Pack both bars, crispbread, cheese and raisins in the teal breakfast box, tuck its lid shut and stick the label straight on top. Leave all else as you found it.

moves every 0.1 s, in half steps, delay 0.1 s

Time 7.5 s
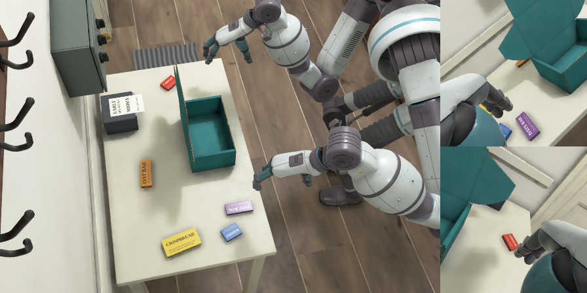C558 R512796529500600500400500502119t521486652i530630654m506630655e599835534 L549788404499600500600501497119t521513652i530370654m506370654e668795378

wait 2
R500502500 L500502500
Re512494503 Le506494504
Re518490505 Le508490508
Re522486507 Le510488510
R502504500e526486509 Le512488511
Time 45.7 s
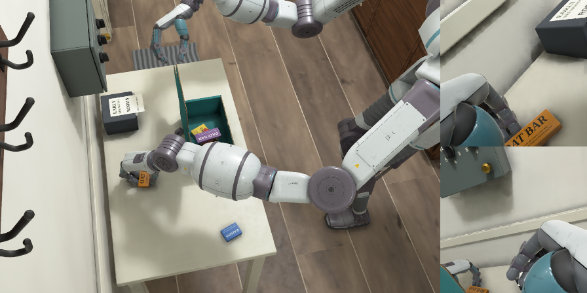C558 R466770508509562422401500488028t522533653i530582655m506583654e584794577 L441826427498600500598502481032t521475654i530420654m506424655e574757382

Lt501484497i500509498m500503498
Lt502475495i500514497m500505497
Lt502473494i500516496m501507497
L500494500m501508497
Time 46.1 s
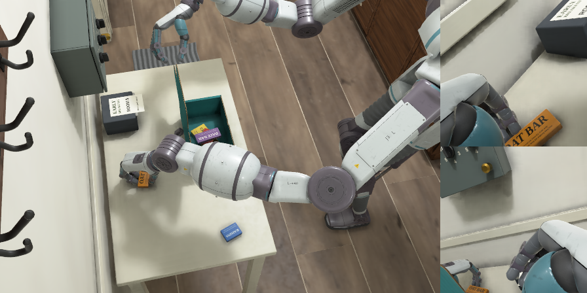C558 R466770508509562422401500488028t522533653i530582655m506583654e584794577 L441826427498600500598502481029t521472653i530421655m505424654e574757382

L500476498502500500500i499516495m501509497
L501454488506496496500
L505432472514488491500m500509496e501468474
L510420458521482487500e505464466
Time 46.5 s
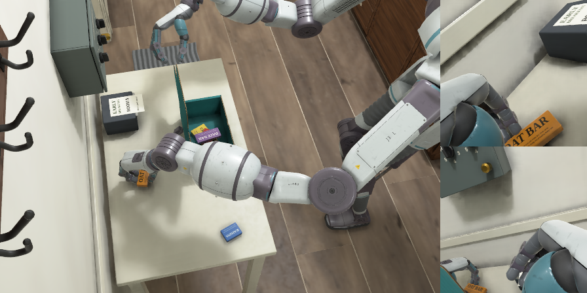C558 R465770508509562422401500488028t522533653i530582655m506583654e584794577 L442819425500600503599500483028t520472653i530422655m506424655e574754379

L518412449525478485500e512466459
L528412449525474483500e520470455
L534408451521472487500e528470449
L544408456518472489500
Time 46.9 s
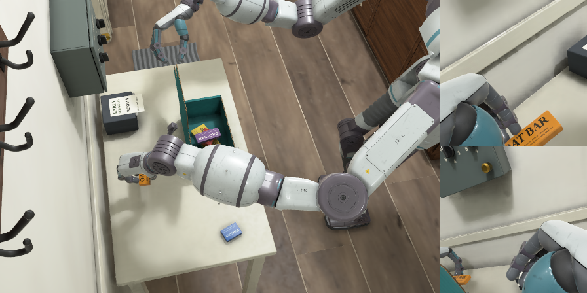C558 R466771508509562422401500488028t522533653i530582655m506583654e584794577 L446801416508598520600492499028t520472653i530422655m506424654e578747370

L559414463514472491500
L569416471508470492500
L579422481502470494500
L586430490496472494500
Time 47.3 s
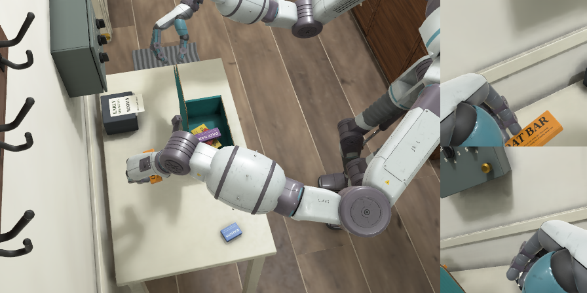C558 R466770508509562422401500488028t522533653i530582655m506583654e584794577 L459783409507595529597487519028t520472653i530422655m506425654e589742357

L592440500492474494500e550468450
L597444510488474495500
L599452518484476495500
L601464530480478495500
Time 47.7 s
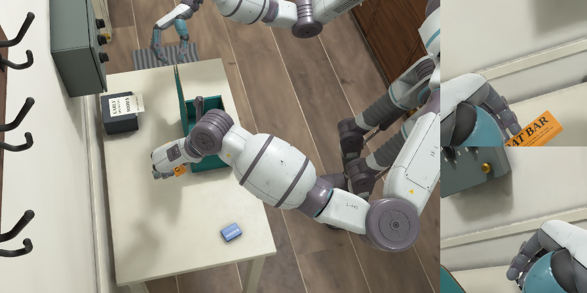C558 R466771508509562422401500488028t522533653i530582655m506583654e584794577 L478771410504597524591487538028t520472653i530422655m506425654e599736348

L600478542478482493500
L591496558478486493500
L573516573478494495500e473512521
L552538586480500497500e461524534
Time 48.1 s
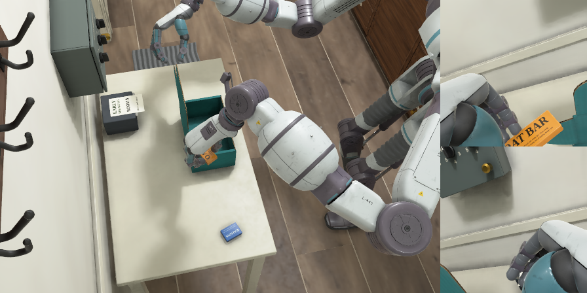C558 R466770508509562422401500488028t522533653i530582655m506583654e584794577 L497768418504599510586492551028t520472653i530422655m506425654e599737349

L528554591486506501500t504474494i500516495m500508497e456536544
L508566592490510502500e458546550
L494570590494510504500e458550554
L486566589496508504500e458548558
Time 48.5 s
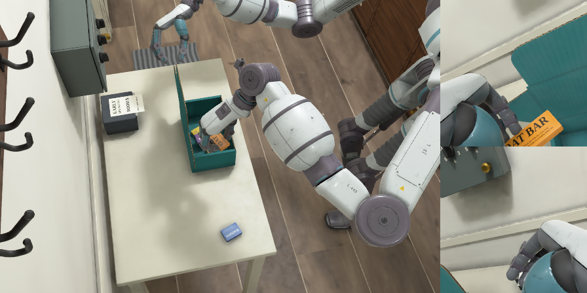C558 R466771508509562422401500488028t521533653i530582655m506583654e584794577 L502780436503600500588498548028t521472654i530422655m505424655e590745358

L482570587498502504500e461550562
L479562581498498504500e461546566
L481552573500492504500e465542564
L486536557500490504500e470534553
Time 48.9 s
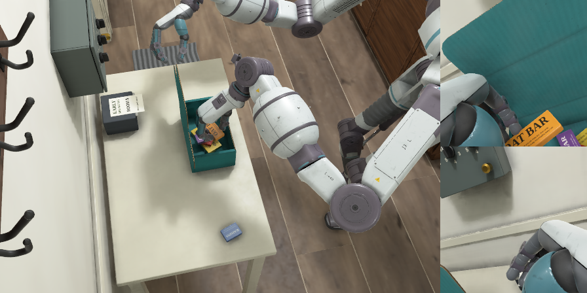C558 R466770508509562422401500488028t522533653i530582655m506583654e584794577 L498793453500600499588500547028t521472654i531422655m505424655e582755371

L492520536500492502500e480520537
L495510520500494502500
hold
hold
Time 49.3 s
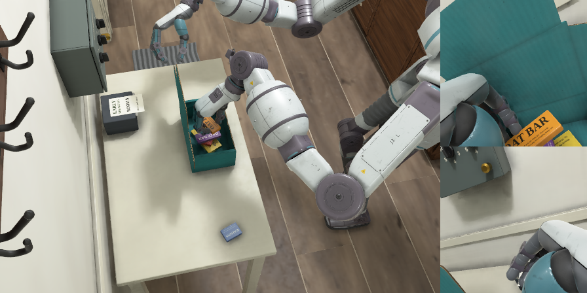C558 R466770508509562422401499488028t522533653i530582655m506583654e584794577 L496797460499600499585502552028t521472654i531422655m505424655e579758377

hold
hold
L502502500500498500500
L502506500500494500500
L502512502500488500500
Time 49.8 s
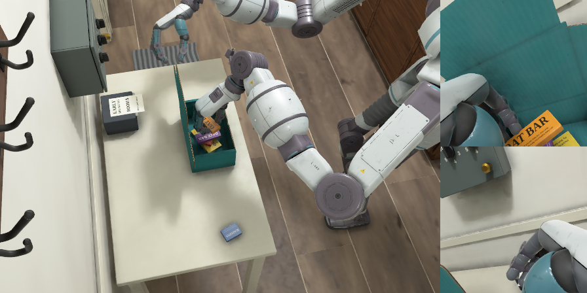C558 R466770508509562422401500488028t522533653i530582655m506583654e584794577 L496797460499600499585502553028t521472654i531422655m505424655e579758377

L502518502500482500500i499517494
L504526504500476500500
L504530504500470500500
L504534506500468500500
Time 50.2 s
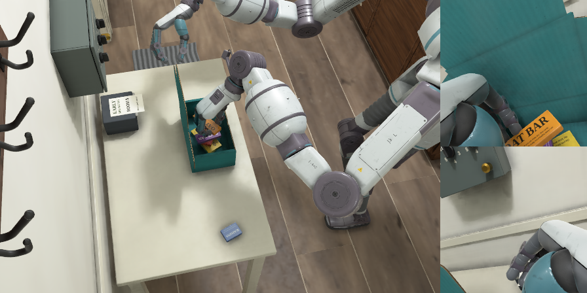C558 R466771508509562422401500488028t522533653i530582655m506583654e584794577 L497801460499600499576501565028t521472654i530422655m505424655e578763383

L504536504498470500500e494524536
L504540502498478500500e499520524
L502542500498488500500e503516514
L502540502
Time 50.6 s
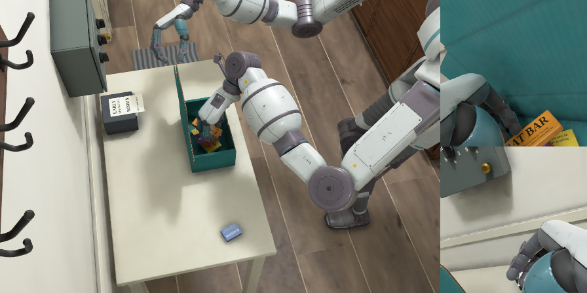C558 R466770508509562422401500488028t522533653i530582655m506583654e584794577 L498809461499600499563502578028t521472654i530422655m505424655e578768388

L500532502t503481496i499513496m501506498
L500518500t501493499i500504499m500502499
Lt500501500i500499500m500499500
hold
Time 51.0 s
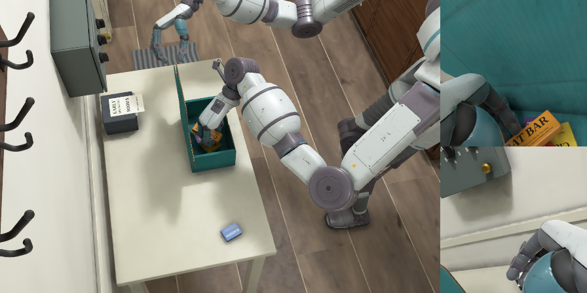C558 R466770508509562422401500488028t522533653i530582655m506583654e584794577 L498815461499600498562502578030t521473654i530421655m506424655e579770389

L500498500i500499500m500499500
L500482500t500500499m500499500
L500460500500502500500t500502500i500497500m500497500
L502430496502510500500t501505500i500492500m500492500e489470480
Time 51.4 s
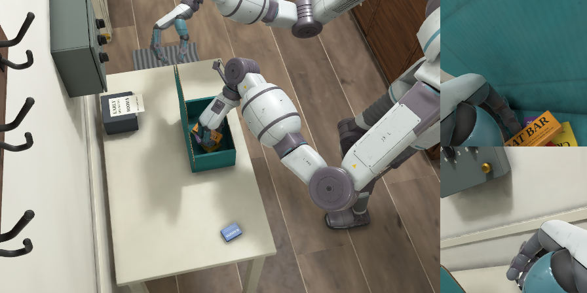C558 R466771508509562422401500488028t522533653i530582655m506583654e584794577 L498813461499600498562502578033t521474653i530419655m506422655e579769388

L506412490502520500500t501506500i500489500m500487500e492456462
L511402476502530500500t501503500i500492500e504448442
L518408463504534498500t500496500i499500500m500497500e521446425
L526420445506536498500t500498500i500499500m500498500e540446408
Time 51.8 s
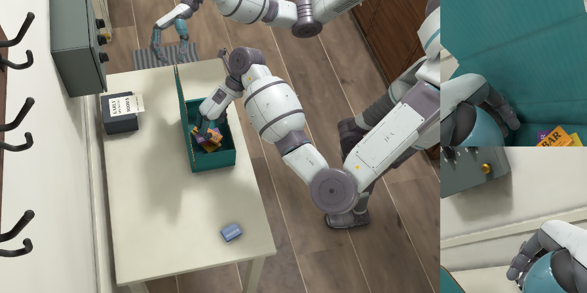C558 R466771508509562422401500488028t522533653i530582655m506583654e584794577 L499795458498600500574501567049t521479653i530409655m505410655e579759378

L531432433508538498500t500503500i500496500m500495500e560444399
L535452418510538496500t500506500i500493500m500493500e580446393
L532464411512536493500t500504500e594440392
L532480403512536492500t500501500e606436397
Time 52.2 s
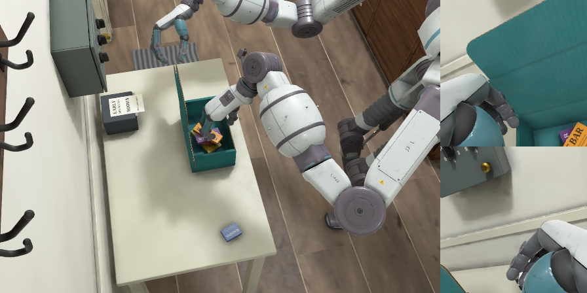C558 R466770508509562422401499488028t522533653i530582655m506583654e584794577 L506782444501600504589497545056t521481653i530405655m505404655e594747357

L528490399512536492500e610432405
L520502393510536492500e607430417
L512514393508536492500
L504520396508536494500
